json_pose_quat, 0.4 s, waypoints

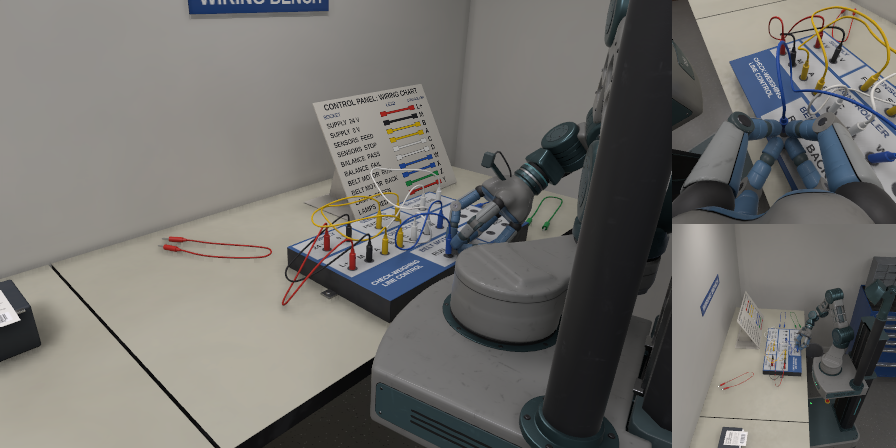R 222 -245 892, 50 56 -66, 24 -82 -52, 13, tips 0 -17 156, 16 0 155, 0 15 155, -14 0 154. Base. Camera -93 601 1317, 53 -75 -41, -82 -58 0
{"arm": {"position": [0.222, -0.245, 0.892], "rotation": [0.298, -0.909, -0.039, -0.287], "gripper": 0.013, "thumb": [0.000, -0.017, 0.156], "index": [0.016, 0.000, 0.155], "middle": [0.000, 0.015, 0.155], "ring": [-0.014, 0.000, 0.154]}, "base": [0.000, 0.000, 0.000]}

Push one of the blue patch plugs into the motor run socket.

{"arm": {"position": [0.228, -0.235, 0.906], "rotation": [0.142, -0.980, -0.042, -0.134], "gripper": 0.027, "thumb": [0.000, -0.023, 0.157], "index": [0.023, 0.000, 0.157], "middle": [0.000, 0.022, 0.157], "ring": [-0.023, 0.000, 0.157]}}
